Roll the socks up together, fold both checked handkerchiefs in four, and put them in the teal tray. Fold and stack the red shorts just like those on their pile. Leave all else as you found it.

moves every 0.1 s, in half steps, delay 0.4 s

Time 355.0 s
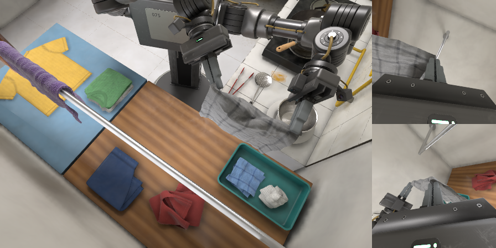C568 R518613317526531409418557495002e444610394 L557614290454519413503403477002e623640382

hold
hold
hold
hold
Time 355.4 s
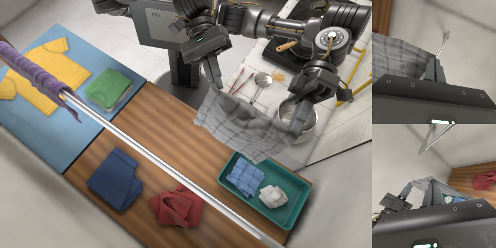C568 R518613317526531409418557495002e444610394 L557614290454519413503403477002e623640382

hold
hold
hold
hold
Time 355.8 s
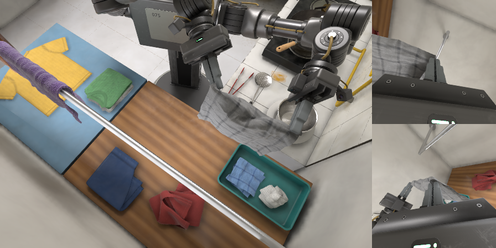C568 R518613317526531409418557495002e444610394 L557614290454519413503403477002e623640382

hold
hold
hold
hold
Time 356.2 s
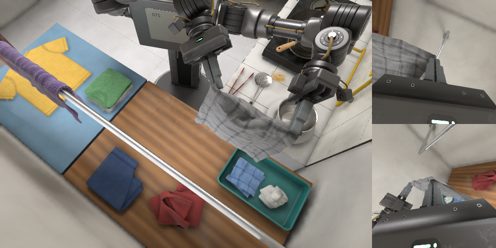C568 R518613317526531409418557495002e444610394 L557614290454519413503403477002e623640382

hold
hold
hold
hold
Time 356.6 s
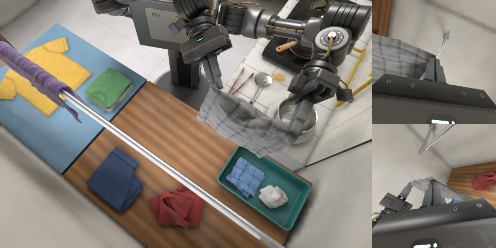C568 R518613317526531409418557495002e444610394 L557614290454519413503403477002e623640382

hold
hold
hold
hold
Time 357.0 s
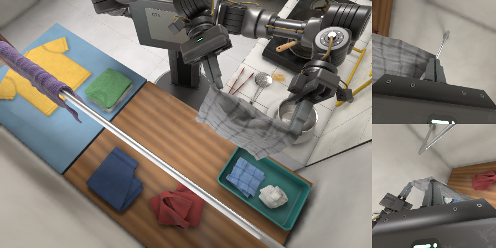C568 R518613317526531409418557495002e444610394 L557614290454519413503403477002e623640382

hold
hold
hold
R498500501501500498500 L498500501
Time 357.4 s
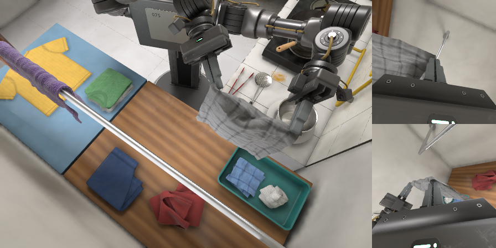C568 R518613317526531409418557495002e444610394 L557614290454519413503403477002e623640382

R495504503 L495504503
R488510507502500494500e479494500 L488510505501500496500
R478518510502500492500e463490500 L479518509504502495500
R467528515506498487500e442488498 L467528514505504491500
R457540521509498484500e426490496 L457538519507506490500
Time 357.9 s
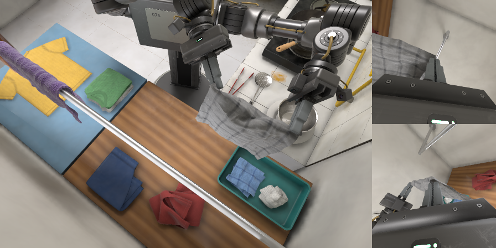C568 R518613317527531409418557495002e444610394 L557614290454519413503403477002e623640382

R449548525510496480500e416502489 L450548523508506488500
R444554528510496478500 L445552524508508486500
R444554528511496476500 L445554526509508484500
R442554527511498476500e413524484 L443552525511508484500
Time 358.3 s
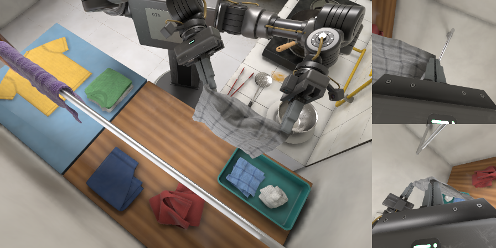C568 R512618320530531410423564496002e433608394 L552619293454524415498403474002e622640381

R444556530511498476500e418516495 L447554526510506486500
R448556531512498479500e421518499 L448554529510506488500
R451558534514498481500 L453558533510506488500
R455560535518500482500 L455560533510506488500
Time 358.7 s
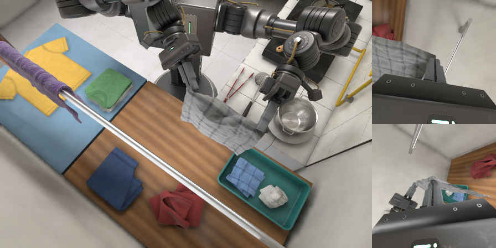C568 R502629325537532413434575499002e416612390 L541629298452533419487406469002e619639378

R459566536519500483500 L459566534509506490500e490496491
R462568539521502485500 L462568537510506493500
R464566540522502488500e459506511 L464566540510506493500
R465566542522502488500e460498518 L465568542512504493500
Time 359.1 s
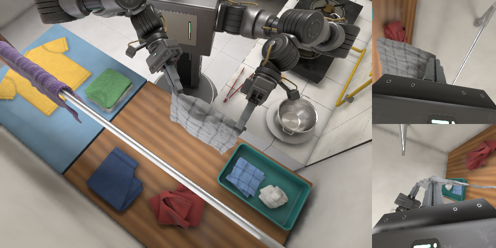C568 R493639331542533415444582504002e405615390 L533639303452541422480409465002e617638376

R466566540522502488500e457508513 L465566542510504493500
R464566540523502486500 L466564540510504493500
R464564538522502488500 L467564536510504493500
R469558535520502489500 L470558533510504494500
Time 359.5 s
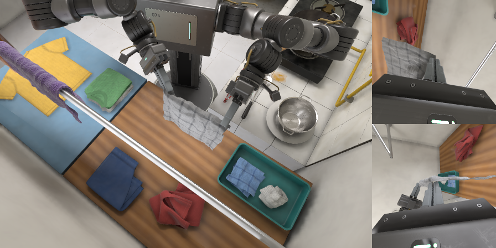C568 R485653340545541420454587518002e393619390 L525654311452549427473413459002e614637373

R478546527515502492500 L478546527507504496500
R484534520512502493500 L484532520505502497500
R490520512 L490520512
R494510507505500497500 L494510507502500499500
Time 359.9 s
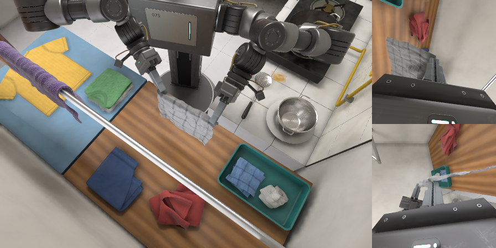C568 R478666347548547426462587531002e385624391 L518666318453556432468417454002e610637370

hold
hold
hold
hold
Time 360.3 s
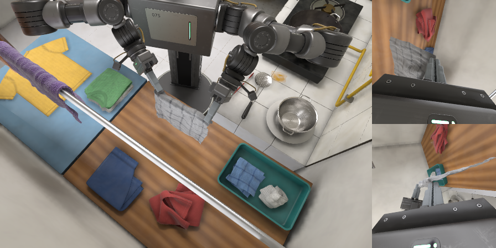C568 R476671350549550428465586536002e382627391 L516671321453558434466419453002e608637368

R500500500 L500500500
L501500498
hold
R502500501
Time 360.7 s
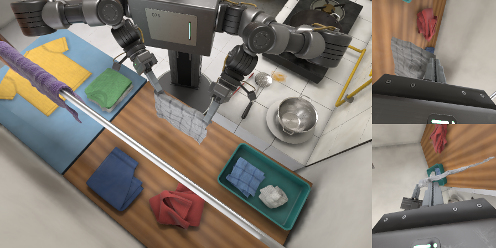C568 R476671350549550429465586537002e382627391 L516671321453559434466419452002e608637368

hold
L500500500
hold
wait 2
R498502499 L500502500
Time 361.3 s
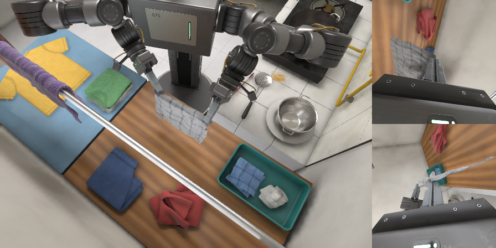C568 R476671350549550429465586537002e382627391 L516671321453559434466419452002e608637368

R499504498 L498504499
R495512495504500501500 L497512495502500499500
R494520492505500504500 L496520493503500497500
R489532488509502505500 L493532488505502495500e493506490
R485542485511502505500 L490542485505502495500
R482548482513500506500 L489550480505500495500
R481550480515500504500 L486550477505500495500
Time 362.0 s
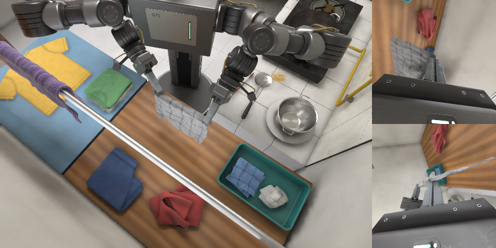C568 R476672350549551429465586537002e382628390 L516672321453559434466419452002e608638367

R479548478513502504500 L484548475507500496500
R480544476511502505500 L482542474505500495500
R480538474509500505500 L480538474505500497500
R479534471509500505500 L481534472505500497500
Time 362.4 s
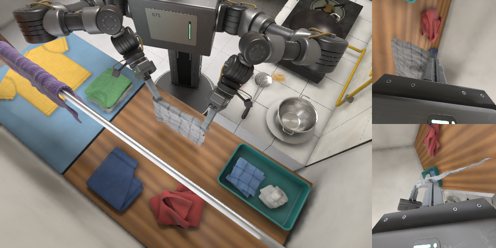C568 R473680347546558433462581544002e380635388 L514681317455563437463422449002e605641363

R477534471510502503500 L480534469
R477532471510502503500e485522500 L480532469503500497500
R479532471507500504500e487520501 L479532471503500497500
R479532471507500504500 L479530471503500497500
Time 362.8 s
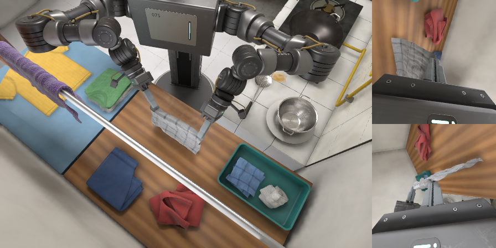C568 R469689342544564438460576550002e377642386 L510689312456567440461425446002e600645359

R479532471508500502500 L479532473503500497500
R477534471506502502500 L479534471
R479534473504502501500 L481536472502500499500
R480536474 L482536474e481516486
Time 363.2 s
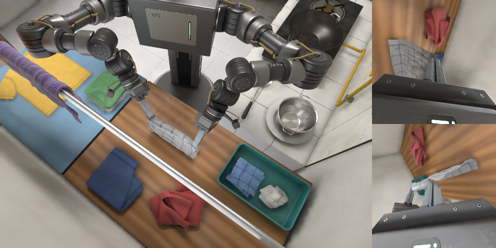C568 R464695336543569441458573554002e375647386 L506695306458569441460428444002e595648354

R482536474502500501500 L484536477
R482538476 L484536477
R483536479 L484536477
R485532479 L485532479
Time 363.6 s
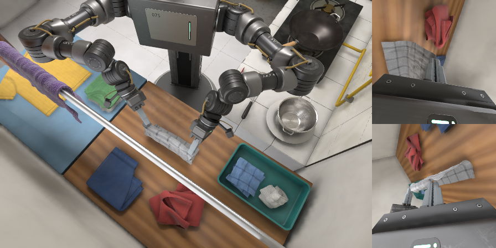C568 R460702330541571443458570557002e372653386 L502702300459571443458429443002e590652351

R488526484 L488526484
R491518487 L491518487
R493512494 L496512493
hold
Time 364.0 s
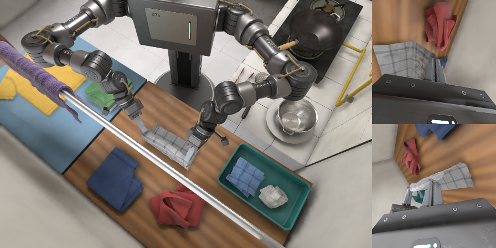C568 R457708326541572444457570558002e371658386 L499708296459571443459429443002e588655349

R500500500
hold
hold
R500500500
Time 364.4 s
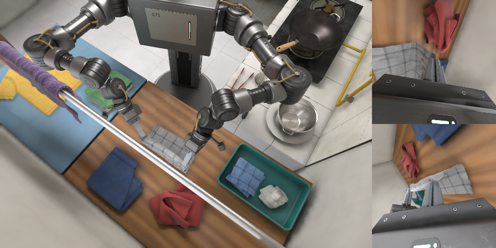C568 R455713323541572444458570558002e370661386 L497713294459571443458429443002e586658348

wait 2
L499500502
R501502502 L501502504
R502506507501500502500 L502506509500498500500
R503510511 L504510514
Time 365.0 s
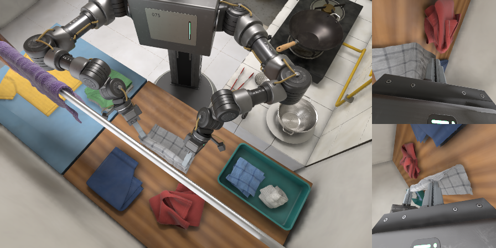C568 R455713323541572444457570558002e370662386 L497713294459571442459429443002e586658348

R504514516501498502500 L507514521502496501500
R507518521504498501500 L509518526500494500500
R508522523 L510522530500492500500
R509526526503498503500 L512526532501494498500
R509526526 L512526532502496499500
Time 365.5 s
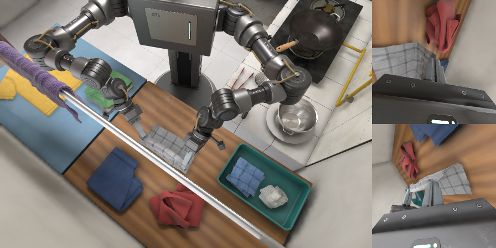C568 R456714324541572444457569558002e370662385 L497714295459570442459429443002e586659348

R509526526 L512526530502496501500
R509526526502500501500 L513526529500496500500
R509526526 L511526528e506508502
R510526524 L511526526e508508502
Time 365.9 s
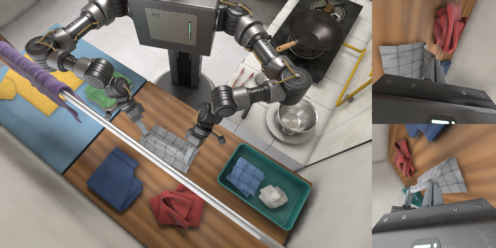C568 R457719329541574446455567559002e371664385 L500719301462571440462429441002e587661348

R510526524 L511526526e510512503
R510526522 L512526524e510512503
R510526522e506512493 L512526524
R509524521e505508495 L510524522
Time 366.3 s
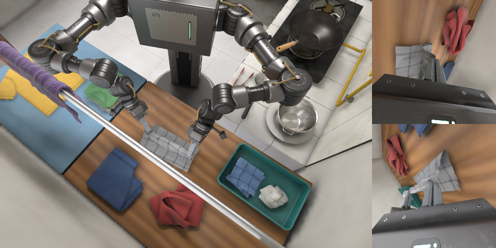C568 R459724334540574447455567559002e372667384 L502724307463571440463429440002e589663349

R509522519 L509524519
R508524517 L508524517
R508522515 L508522515
R506522514 L508520515
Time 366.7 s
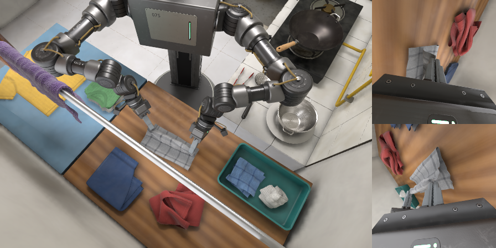C568 R461728338540575447455567559002e372669383 L504728311463571440463429440002e590665349

R506520514 L506518514
R506514510 L505514512
R502510507 L504512507
R501506504
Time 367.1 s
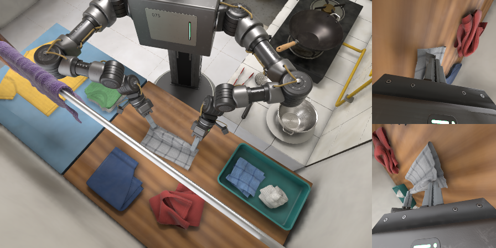C568 R463733341540575447454567559002e374673383 L506733315463571440463429440002e593669350

hold
L499500502
hold
hold
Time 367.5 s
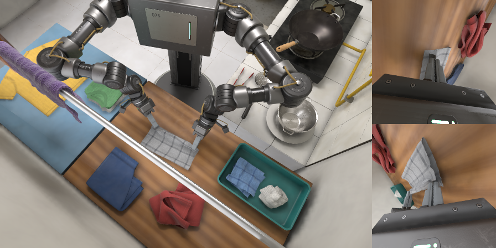C568 R464736343540574447455567559002e374675382 L507736316463571440463429440002e593671350

R501498498 L499498498
R499494496 L497494495
R494482490 L494482490
R490472485 L492470485
R485460479 L488460478
R484452475 L485452473
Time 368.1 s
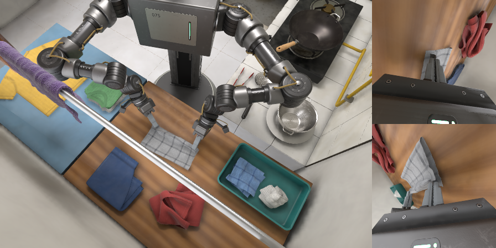C568 R464736343540575447455567559002e374675382 L507736316463571440463429440002e593671350

R482450470 L483450470
R482450468 L482450468
R481452465 L478452467
R479454465 L477454464
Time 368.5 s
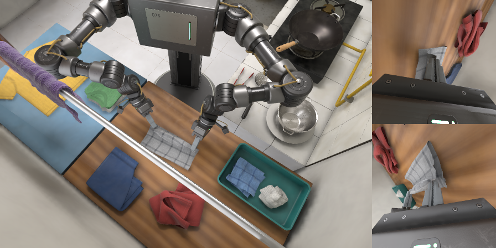C568 R462730340540574447455567559002e372670383 L505730313463571440463429440002e591666350

R475456462 L477456462e480468496
R475458462e491470510 L477458462
R477462462 L477460462
R479466465 L477466462
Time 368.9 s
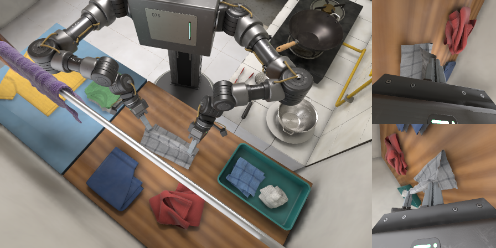C568 R458721333540575447454567559002e370664385 L501721307463571440463430440002e587660348

R479482465 L479480465
R480496467 L480496467
R480510469 L482510470
R481516472 L485518473
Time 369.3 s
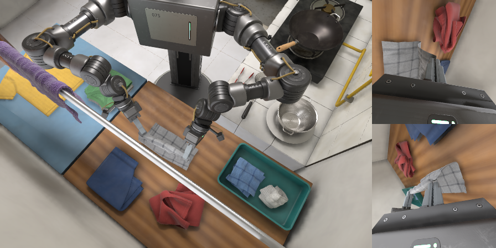C568 R454713326540575447454567559002e369659387 L497713300463571440463430440002e582655347

R486520477 L486520477
R490518485 L490520485
R499516498 L499516498
R506514510 L506514510
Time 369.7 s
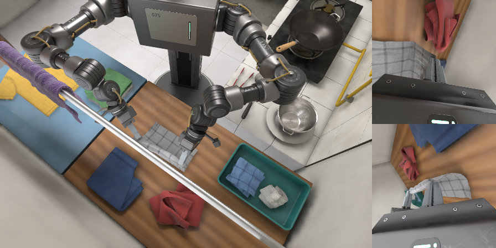C568 R450712320540575447454567559002e368660387 L493712293463571440463430440002e578657346

R513516520 L513514520
R516518525 L516516525
R517522528 L517520528
R515522527 L515524527
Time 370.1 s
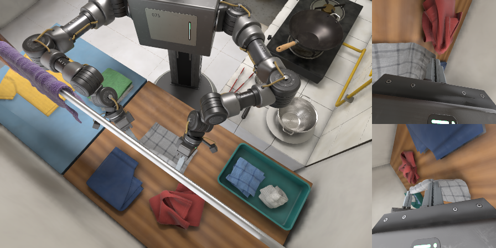C568 R448716317540575447455567559002e368663387 L491716291463571440463429440002e577659345

R515524527 L518526526
R515524527 L518526526
R518526526 L515524527
R518524526 L515524527
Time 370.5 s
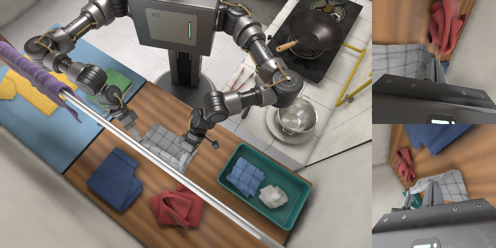C568 R451720322540575447455567559002e368665386 L494719296463571440463429440002e581661346

R516524525e505510497 L516524525
R514522525e505506497 L516524525
R515522527 L516522525e515504506
R516520525 L516522525e515508506
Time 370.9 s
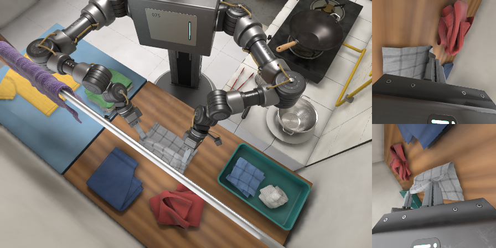C568 R454724327540574447455567559002e369669386 L497724301463571440463429440002e585664347

R516520525 L514518525e515510506
R514520525 L514520525e513514504
R514520525 L514518523e514510508
R516520525 L516520525e515512506
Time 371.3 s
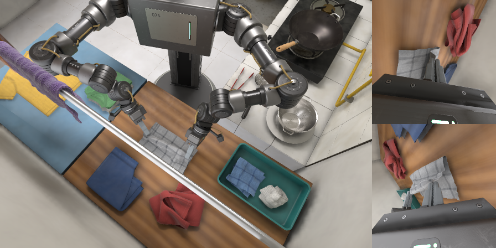C568 R457728331540574447455567559002e370670385 L500729305463571440463429440002e587666348

R516518523 L516520525e515512506
R516520525 L514520525
R513516520 L513516520
R510514517 L510514517
